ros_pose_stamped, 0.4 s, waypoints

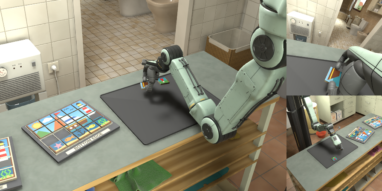R 619 -270 50, 18 16 -97, 65 -76 0, 25, tips 23 26 129, 22 86 131, 8 54 76, -14 51 68. Base. Camera -22 860 891, 41 -71 -57, -85 -52 4
pose: {position: {x: 0.6185, y: -0.2696, z: 0.0497}, orientation: {x: -0.931, y: -0.345, z: -0.114, w: 0.043}}
gripper: {position: 0.0254}
thumb: {thumb_x: 0.0226, thumb_y: 0.0256, thumb_z: 0.1291}
index: {index_x: 0.0222, index_y: 0.0863, index_z: 0.1307}
middle: {middle_x: 0.0083, middle_y: 0.0539, middle_z: 0.0761}
ring: {ring_x: -0.0138, ring_y: 0.0509, ring_z: 0.0682}
base: {forward: 0.0000, left: 0.0000, turn_left: 0.000}

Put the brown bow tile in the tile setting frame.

pose: {position: {x: 0.6442, y: -0.1766, z: 0.0497}, orientation: {x: -0.960, y: -0.252, z: -0.116, w: 0.036}}
gripper: {position: 0.0101}
thumb: {thumb_x: 0.0223, thumb_y: 0.0345, thumb_z: 0.1270}
index: {index_x: 0.0233, index_y: 0.0774, index_z: 0.1278}
ring: {ring_x: -0.0138, ring_y: 0.0515, ring_z: 0.0677}
